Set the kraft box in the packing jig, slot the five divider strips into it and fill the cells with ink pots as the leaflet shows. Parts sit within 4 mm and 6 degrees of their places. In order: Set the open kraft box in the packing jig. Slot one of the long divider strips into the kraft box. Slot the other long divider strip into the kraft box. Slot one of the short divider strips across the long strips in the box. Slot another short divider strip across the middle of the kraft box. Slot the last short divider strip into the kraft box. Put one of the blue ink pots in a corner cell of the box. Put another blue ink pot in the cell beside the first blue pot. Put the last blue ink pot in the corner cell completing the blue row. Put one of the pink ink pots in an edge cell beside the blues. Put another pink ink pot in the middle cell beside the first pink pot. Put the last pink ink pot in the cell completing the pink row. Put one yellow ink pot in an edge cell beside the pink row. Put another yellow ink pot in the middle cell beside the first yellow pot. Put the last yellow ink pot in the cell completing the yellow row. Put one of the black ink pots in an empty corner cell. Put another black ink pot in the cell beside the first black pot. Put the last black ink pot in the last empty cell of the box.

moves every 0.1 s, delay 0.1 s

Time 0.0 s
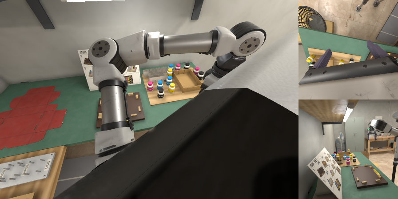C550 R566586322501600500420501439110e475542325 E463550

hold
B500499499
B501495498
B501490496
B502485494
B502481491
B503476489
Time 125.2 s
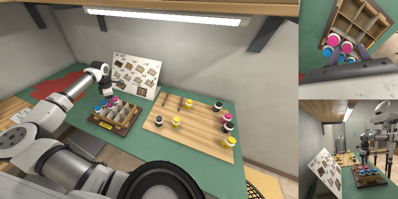C546 R450624366501600500537500407054e426570278 E514546

R553499495
R553500495
R553500495
R554500495e511501522
R553501495500500500500
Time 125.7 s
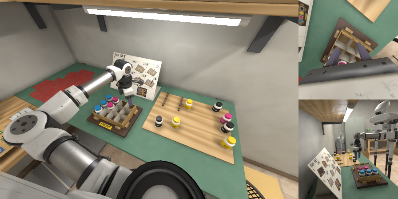C546 R478623363501600500537500407054e430568286 E514546

R553501495
R553500495
R553500494
R553501494
R553501495
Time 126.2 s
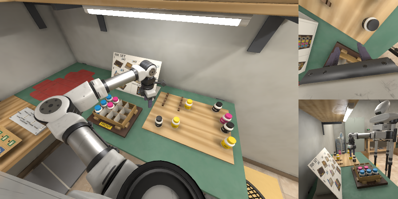C546 R507623360500600500537500407054e438567300 E514546

R554500495
R554500495
R553500495
R553500495501500500500e536501528
R553500495
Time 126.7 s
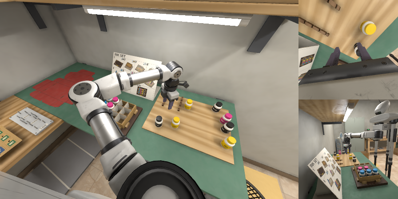C546 R536623357501600500537499407054e455565317 E514546

R553501495
R553501495
R553500495
R553500495
R553500495
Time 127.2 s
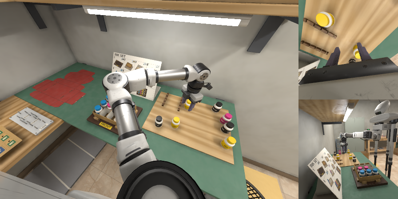C546 R565623354500600500537500407054e478565330 E514546

R553500495
R553500494
R554500494
R554500495
R553500495
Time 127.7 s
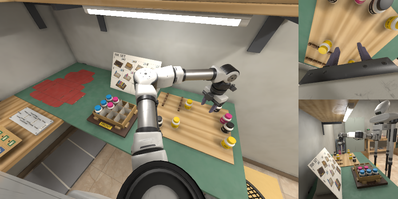C546 R595623351500600500537500407054e505564336 E514546

R553501495
R552503495
R549506495
R537511496
R522514498
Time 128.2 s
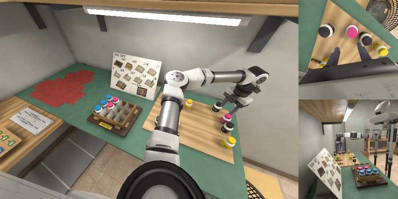C546 R623625348500600500537500407054e533566333 E514546

R510509500
R503503500
hold
hold
R499511498
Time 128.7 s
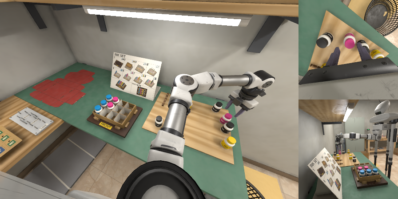C546 R629629348500600500537500407054e539569332 E514546

R499521496
R499524497
R500521499
R500512500
R500504500
